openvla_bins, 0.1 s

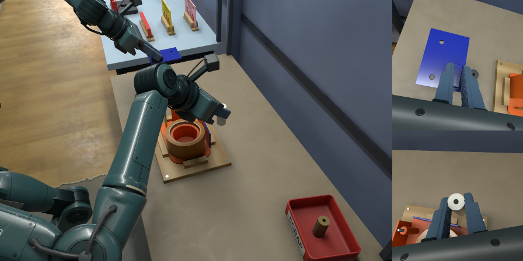R 55 -47 728, 60 18 78, 60 54 -59, 20. L -115 -218 920, 67 37 64, 32 63 -71, 12. Base. Camera 617, -3 -72 -69

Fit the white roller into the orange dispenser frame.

112 122 134 128 126 127 0 128 128 128 128 128 128 0 128 128 128
